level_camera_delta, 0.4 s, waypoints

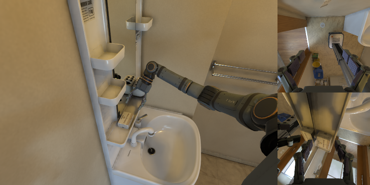R -20 595 646, -46 80 -39, 89 37 -27, 68. L -120 311 -175, 0 100 0, 29 0 96, 106. Camera 1743, 1 62 78, 100 -1 0

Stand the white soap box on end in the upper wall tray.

R488535499501500500456 L501500499500500500500
